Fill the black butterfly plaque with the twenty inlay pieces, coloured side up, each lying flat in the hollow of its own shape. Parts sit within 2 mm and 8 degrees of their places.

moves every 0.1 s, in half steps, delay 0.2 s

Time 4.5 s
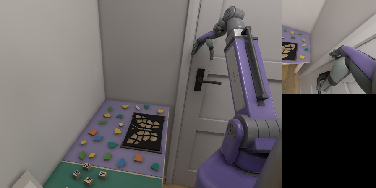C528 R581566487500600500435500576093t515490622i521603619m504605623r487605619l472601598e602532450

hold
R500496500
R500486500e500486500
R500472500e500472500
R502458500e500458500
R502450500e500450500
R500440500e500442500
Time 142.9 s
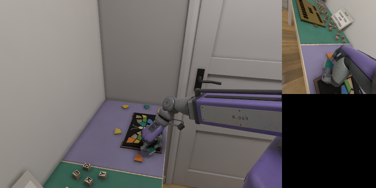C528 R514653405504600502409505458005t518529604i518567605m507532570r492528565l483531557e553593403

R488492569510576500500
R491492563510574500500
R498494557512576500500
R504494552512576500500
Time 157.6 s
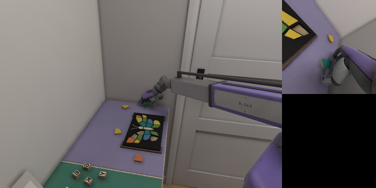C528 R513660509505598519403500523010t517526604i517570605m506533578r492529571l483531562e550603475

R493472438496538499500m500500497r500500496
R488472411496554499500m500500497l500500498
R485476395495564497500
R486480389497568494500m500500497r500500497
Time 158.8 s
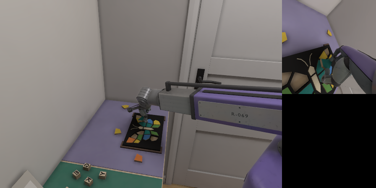C528 R508650456525597500479505598010t518526604i517570605m507532570r492528565l483531557e526593417

R491514441502538489500
R496514466501522494500
R500512488497508496500
R502506498
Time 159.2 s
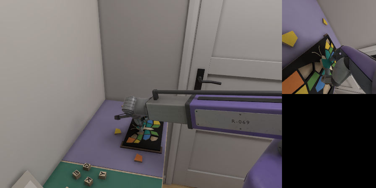C528 R506652441531595495512501599010t518526604i517570605m507532570r492528565l483531557e512596403

R502502500t499505499i501493497m500501500r500501498
hold
hold
hold
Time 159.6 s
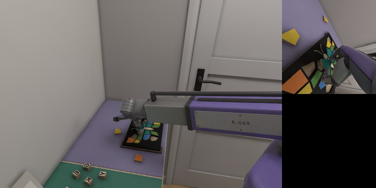C528 R505653440532594494514502599010t517526604i517570605m507532570r492528564l483531557e510597403

hold
R504502499501494504500
R504504497501490506500
R504506497501492506500
R502508500
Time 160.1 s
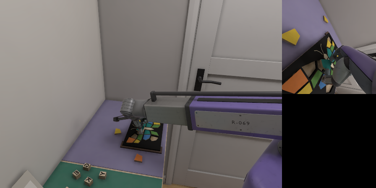C528 R505654440532595494513502599010t517525605i517569605m507533570r492529564l483531557e511597403

R502510500
R502508500
R500504500
R498500498
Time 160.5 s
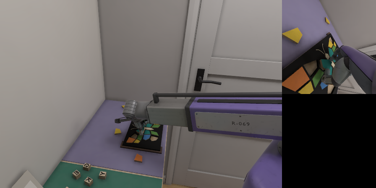C528 R505656440529595496509502600010t517525605i517569605m507533570r492529564l483531557e513599402

R498500500499500504500
R500500502499500508500
R502504502503500514500
R504506499507500517500
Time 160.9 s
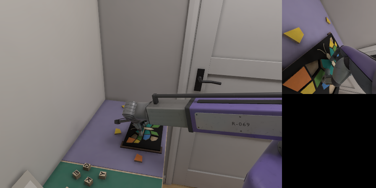C528 R505656440529596496509502600010t517525605i517569605m507533570r492529564l483531557e512599402

R504504497508500513500
hold
hold
R502498500
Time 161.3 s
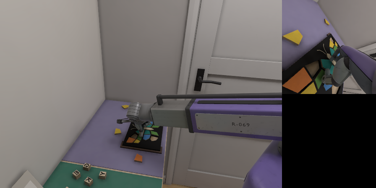C528 R505658440520598499509499600010t517525605i517569605m507533570r492529564l483531557e517600400

hold
R502500500t500503499i500497499r500500499
R504500499501500504500t500501500i500501500r500500501
Rt500499500r499500500
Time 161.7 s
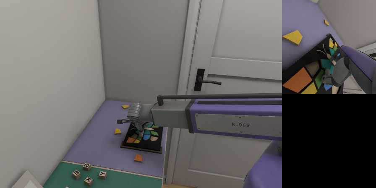C528 R505657440519598500509499600010t517525605i517569605m507533570r492529564l483531557e517600400

Ri500501500r500500499
R502492500t500497500i500502500m500500502r500500501l500500501
R502484500t499495501i499505500m500501508r500501507l500501505
R492476501500498502500t500493502i499507500m500501511r499501506l500499507
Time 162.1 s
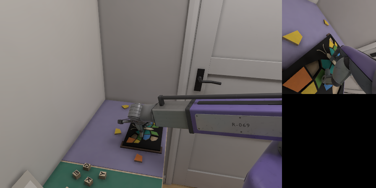C528 R505658440518598500509499600011t517525605i517570605m507533570r492529565l483531557e518600399

R476468504501498504500m499502511l500501509
R445470508500496510500m499503508r499501503l500501505
R405480511499494516500t500499500m500502506r500501503l500501503
R383498514500492520500r500501503l500501502
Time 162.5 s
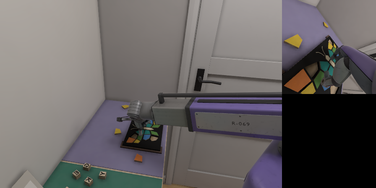C528 R503654440517599500508498600021t516519606i516577605m507534580r492530571l482530563e517597400

R381518514500492520500m500501502r500501503l500501502
R406530511501494516500r500501503l500501502
R440534507500496512500l500501502
R474530503r500500502l500500504
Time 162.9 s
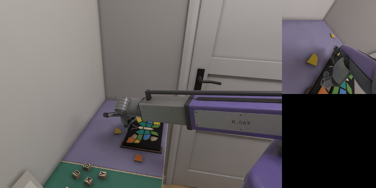C528 R481653442505600500504500600024t516518606i516578605m507536586r492531575l482532566e503596402

R494520501l500500503
R500510500
R502504500
hold
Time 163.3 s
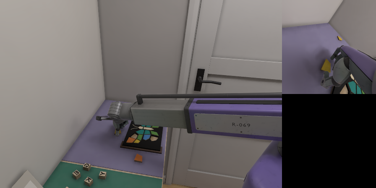C528 R473659443500600500502500600024t516518606i516578605m506536586r492531578l482532570e497602404

hold
hold
R502502500t500503498i500497500
R502506500500502500500t501506497i501493500
Rt501509498i501490500
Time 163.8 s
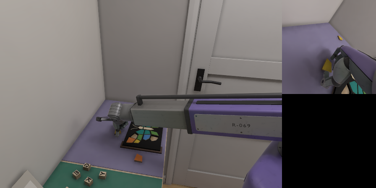C528 R473660443500600500502500600024t516518606i516578605m506536586r492531578l482532570e497602404

Rt500502500i500498500
Rt500504499i500497499m500499498r500499497l501500498
Rt500505498i501495498m500498496r500499496l502499496
Ri501496498m500498496r500499496
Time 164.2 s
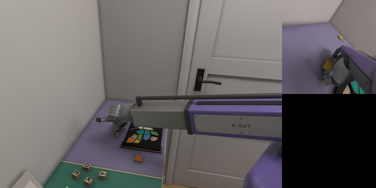C528 R473661443500600500503500600015t517524605i517571605m506536586r492531578l482532570e497603404

Ri500496499m500498496r500499496l501499496
Rt500504499i500496499m500498496r500499496l501499496
R502496500i501495499m500499496r500499496
R502490500t501505499m500499496r500499496l501500496
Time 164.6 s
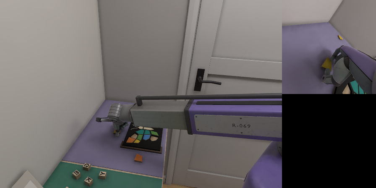C528 R473661443500600500503500600011t517526603i517570604m506534582r492530574l483531566e497603404

R504482499i501494498m500499496r500499496
R515470495500508498500t501505498m501499496r500499496l501500497
R530460486501520494500t500505499i500495499m501499496r500499496l501500497
R560456473504538487500t500504499i500496499m500499496r500499496l500500498
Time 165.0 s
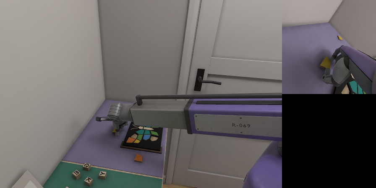C528 R473659443500600500503500600007t517528604i518568604m506533577r492529570l483530561e497602404

R584462460505554483500t500497502i500503502m499504512r499503510l499502512
R579478463505550485500i499504502r499504508
R543490480r499503509
R515498495501508494500m500501503l500501504
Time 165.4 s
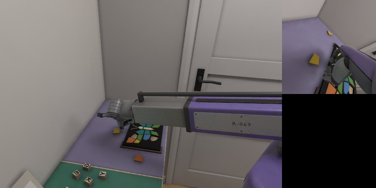C528 R483652438507600501526497596001t518532603i518563603m507532575r492528569l483530560e498596399

Rm500501501
Rl500501501
Ri500501500m500501501
R502494500t499496500i499504500
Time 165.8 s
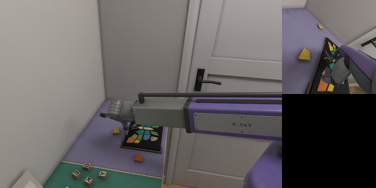C528 R489651436512599502537494593008t518528604i518567605m506536586r491532578l482532570e498596397

R502492500t499493501i499507500
R502490500t499491502i499509500
Rt499493502i499507500
hold
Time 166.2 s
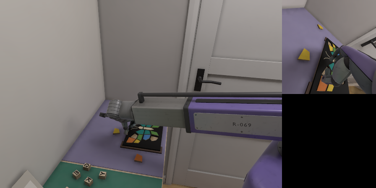C528 R489650436512599502537494593014t517525604i517571605m506536587r491531578l482532570e498595397

hold
hold
R500494502498492502500t500501500i500499500
R496490503498480502500t500503498i500496500
R491490506496460503500t500503499i500497499m500500499r500500499l501500500
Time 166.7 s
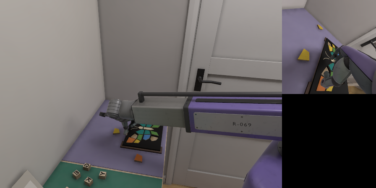C528 R489650436512599502537494593024t516518606i516578605m506536587r491531578l482532570e498595397

R485494509494442503500t500501500i500499500m499500500
R481498510492432503500t500501500i500499500m499500500
R481500510492428503500t500503499i500496499m500499499r500499498l500500499
R481502510493426505500t500500499i500499500m501500500r500499500l500500501
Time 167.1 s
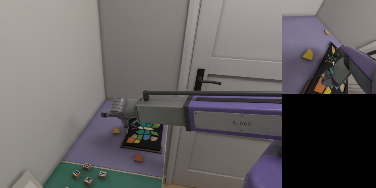C528 R487648437511599502513497599020t516521605i517575605m506536586r491532578l482532570e503593397

R482502511493426505500t500501500i500498500l500500501
R480504512493428505500t501499500i500501501
R480504512495428505500
R482506511495428507500i500501500
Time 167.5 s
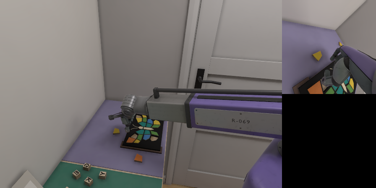C528 R482649439508600501463502593018t516522605i517574605m507536586r491531578l482532570e513592401

R482508511495426507500
R480508512495426507500
R480508512497426505500
R481510510497428505500
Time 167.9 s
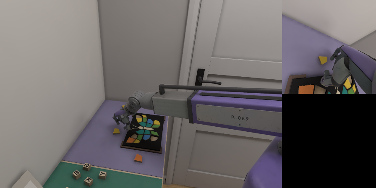C528 R478651441506600500423504564019t517521605i517574605m507536586r491531578l482532570e519593411

R481512510497428507500
R481514510497432507500
R483514509497442505500
R489514506496460503500
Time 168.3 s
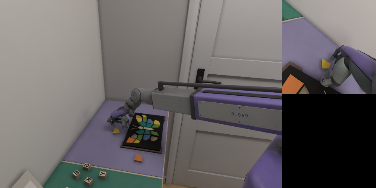C528 R473653443503600501402502519019t517521605i517574605m507536586r491531578l482532570e519596425

R496510503498478502500
R500506500
R502504500
hold
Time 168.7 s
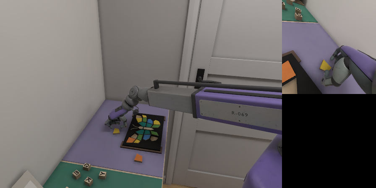C528 R470656444500600500401500488019t517521605i517574605m507536586r491531578l482532570e516599434

hold
hold
R502508500500502500500
R502518500500504500500
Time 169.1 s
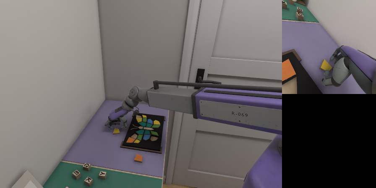C528 R470657444500600500401500488019t517521605i517574605m507536586r491531578l482532570e516600435

R502518500
R502512500
R502506500
hold
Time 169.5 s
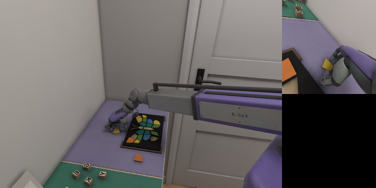C528 R470660444500600500401500489019t517521605i517574605m507536586r491531578l482532570e516602434

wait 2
Rt500503499i500497500
Rt500507499i500493500
Rt500510499i501490499
Rt500502500i500499500r500500499
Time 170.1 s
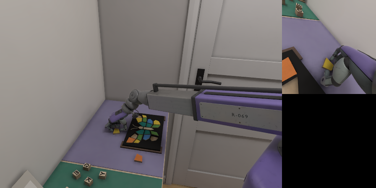C528 R470661444500600500401500489017t517523604i517573605m507536586r491531578l482532570e515603434

Rt500502499i500498499m500499498r500500497l501500498
Rt500503498i500497498m500498496r500499496l502499496
Rm500498496r500499496
Rm500498496r500499496l502499496
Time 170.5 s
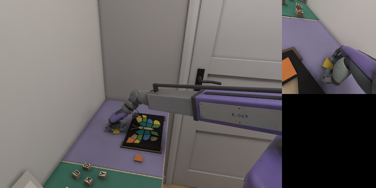C528 R470661444500600500401500489009t517528604i518568605m507536585r491531577l482532569e515603434

Rt501504499i501496499m500498496r500499496l501499496
Rm500499496r500499496
Rt501505499i501495499m500499496r500499496l501500497
Rm500499496r500499496l501500497
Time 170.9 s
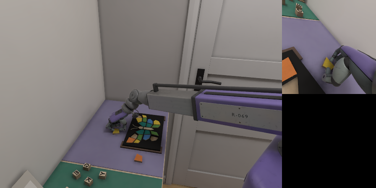C528 R470661444500600500401500489005t517529603i518566604m507533580r492530573l483530564e516603434

R502498500t500506498i500494498m500499496r500499496l501500497
R502496500i501494498m500499496r500499496l501500497
R502490500m500499496r500499496
R504482499
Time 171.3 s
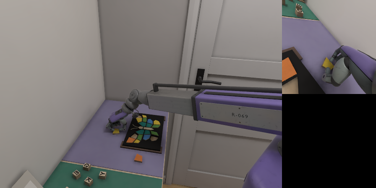C528 R470661444500600500401500489005t517529604i518566604m507532575r492528569l483530560e516603434

R511472496502506502500m500500497r500500497l500501499
R523464492504512501500
R543462482509524504500
R564464474514536508500
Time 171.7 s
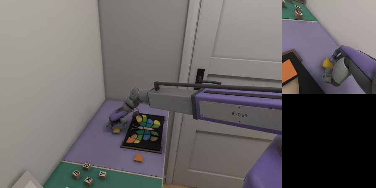C528 R472657444500600501400500492004t517529604i518566605m507532572r492528566l483530557e516601433

R577472467516542509500m500501499r500501498
R577482467516544511500
R574494470514540512500
R564506474512534510500
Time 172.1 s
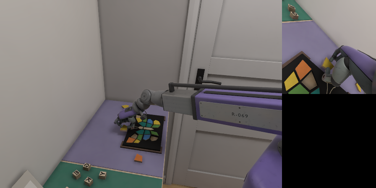C528 R484651439496599510401494516004t517529604i518566605m507532570r492528565l483531557e530595419

R544514484509524506500
R524518489505514503500
R509512496
R504506499
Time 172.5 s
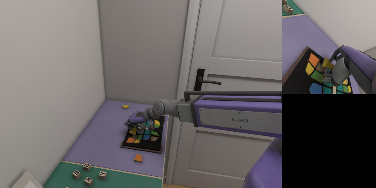C528 R495652435492598519408486536005t517529604i518566605m507533570r492529565l483531557e543597404

R502502502
hold
hold
hold
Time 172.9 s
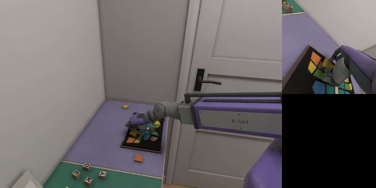C528 R495654435493598519408486537005t517529604i518566605m507533570r492529565l483531557e544599403

hold
R500506498
R502512498498502502500
R502514498
R502510500
R502506498
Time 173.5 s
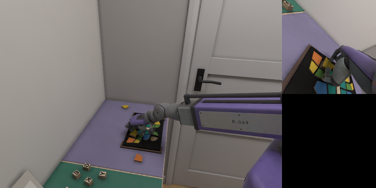C528 R495656434492598519409485538005t517529604i518566605m507533570r492529565l483531557e544600403

R501500496
R503500495496500501500
R504500499490500500500
R504502501487500496500
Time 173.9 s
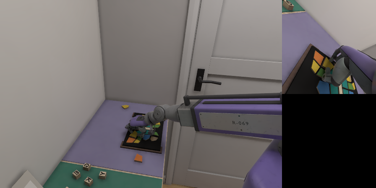C528 R495657434492598518409485538005t517529604i518566605m507533570r492529565l483531557e544602402

R502504502487498494500
R500502502491500494500
R500500502495500497500
R502498500
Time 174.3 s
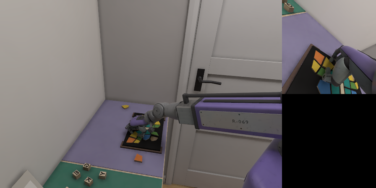C528 R496658434494599510408491538004t517530604i518566605m507533570r492529565l483531557e543601405

hold
hold
Rt500502499i500497499
R500498502498500498500t500499500i500499500r500500501
Ri500501500r500500501
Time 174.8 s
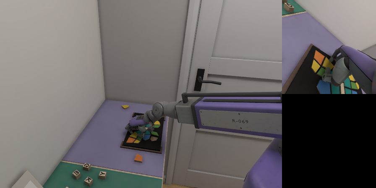C528 R496658433495599509408492539004t517530604i518566605m507533570r492529565l483531557e543601406

R502496502t500499500r500500499
R502488500t500498500i500503500m500500502r500500501l500500501
R502480500500502500500t500495500i499505500m500501508r500500504l500500502
R503474493498508500500t500492502i499508500m500501511r499502509l499500509
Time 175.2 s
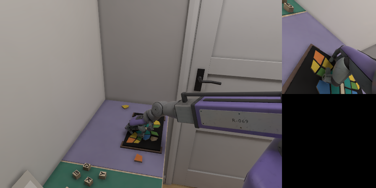C528 R495658434496600508408494539006t517529604i518567605m507533570r492529566l483531557e542600407

R503474483498520502500t499492502i499508500m499502511l500500506
R506476466496540503500m499503508r499502507l499501507
R507480452494556503500m500502506r500501503l500501502
R508486444494566503500r500501503l500501506
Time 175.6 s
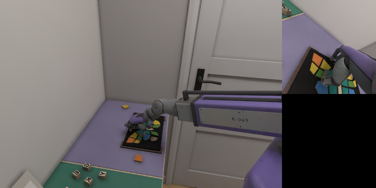C528 R496654432496600507411494545017t517521605i517574605m507534580r492530573l482531564e542597404

R508492442494572503500m500501502l500501505
R508496444494574501500
R508500446496574501500
R510502443496574501500
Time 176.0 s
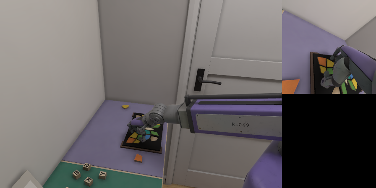C528 R497651422497600505438495578022t516519606i517577605m507536586r491531577l482532569e539594388

R510506443496572501500
R510510443496572499500
R508516444494572499500
R508520446494566499500
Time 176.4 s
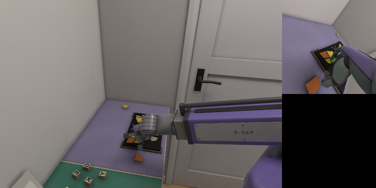C528 R499651410498600503484496599022t516519606i517577605m506536586r491532578l482532570e531594373

R508524454493556497500
R506524468495540497500
R503524483495522497500
R503520493498510498500
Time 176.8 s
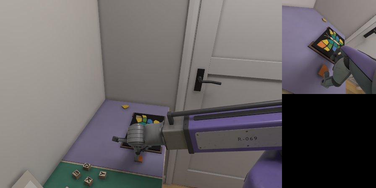C528 R501655400499600502528499596022t516519606i517577605m506536586r491532578l482532570e520597365

R502514498
R502508500
R502504500
hold
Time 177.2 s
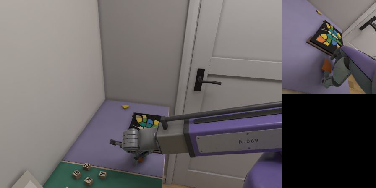C528 R501659397500600501538499592022t516519606i517577605m506536586r491532578l482532570e517600364

hold
R502502500t501502499i500498500
R502506500t501505498i500495500
R502506500498502500500t501508498i501492500
Ri501493500
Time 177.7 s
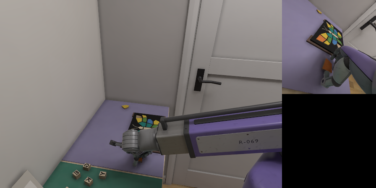C528 R501660397500600500538500592022t516519606i517577605m506536586r491532578l482532570e517601364

Rt500502499i500497499m500499499r500499499l501500500
Rt500504499i500496498m500498496r500499496l501499497
Ri500495498l502499496
Rt501505498i501495498m500498496r500499496
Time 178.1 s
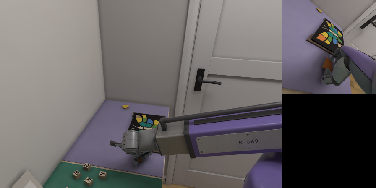C528 R501661397500600499539501592013t517525604i517570605m506536586r491531578l482532570e517602365

R502498502t501505498i501496499m500498496r500499496l502500496
R500496502i501495499m500499496r500499496l501499496
R500490500t500505499m500499496r500499496l501499496
R500484502t500505499m500499496r500499496l501499496
